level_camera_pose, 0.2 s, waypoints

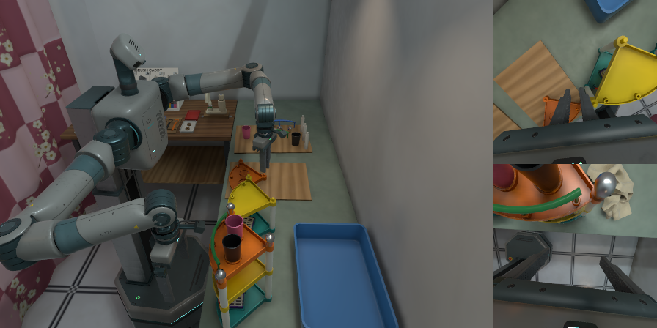R -212 775 546, 0 100 0, -14 0 -99, 128. L 60 821 1109, 0 100 0, -50 0 -87, 21. Base. Camera 1031, -1 59 81, 100 2 0
R447694386500600500486500401128 L515705527500600500450500413021 B500500500

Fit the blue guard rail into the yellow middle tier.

L517707537500600499471499404021
